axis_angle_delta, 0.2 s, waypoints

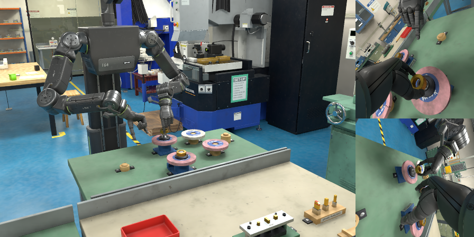R 452 -51 996, 37 15 -92, -37 93 0, 50, tips 12 -4 104, 13 82 105, 5 36 62, -9 34 55, -18 33 50. L 384 110 964, 0 0 -100, -88 48 0, 22, tips 13 -15 105, 13 -62 105, 5 -38 53, -9 -35 47, -18 -35 43. Base. Camera 1716 -663 1498, -80 52 -30, 55 84 -2

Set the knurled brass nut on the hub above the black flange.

right position: 0.0 0.0 0.0; gripper: 5.1; thumb: 0.0 0.0 0.0; index: 0.0 0.0 0.0; middle: 0.0 0.0 -0.1; ring: 0.0 0.0 0.0; little: 0.0 0.0 0.0
left position: 0.0 -0.1 -0.2; gripper: 0.7; thumb: 0.1 -1.9 -0.4; index: 0.2 1.8 -0.4; middle: 0.0 0.0 0.0; ring: 0.0 0.0 0.0; little: 0.0 0.0 0.0
base: 0.0 0.0 0.0
